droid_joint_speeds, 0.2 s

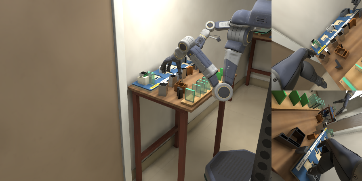R joints 51 67 -91 79 103 -56 -95, 542 -153 94, 42 9 -91, -21 98 0, 56, tips 15 -2 125, 15 95 126, 6 43 74, -10 41 65, -21 40 59. L joints 87 33 -55 120 52 -98 -17, 387 338 178, 0 0 -100, -97 26 0, 96, tips 15 12 123, 21 -106 124, 4 -106 125, -13 -107 122, -28 -104 102. Torso joints 647. Base. Camera -464 1627 880, 59 -66 -46, -76 -65 -3

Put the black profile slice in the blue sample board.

[0.51, -0.09, -0.29, 0.68, -0.05, -0.13, -0.15, 0.42, 0.000, 0.000, 0.000, 0.000, 0.000, 0.000, 0.000, 0.000, 0.000, 0.000, -0.005, 0.005, 0.002, -0.002, 0.005, 0.00, 0.00, 0.00, 0.00, 0.00, 0.00, 0.00, 0.00, 0.000, 0.000, 0.000, 0.000, 0.000, 0.000, 0.000, 0.000, 0.000, 0.000, 0.000, 0.000, 0.000, 0.000, 0.000, 0.001, 0.000, 0.000, 0.00]
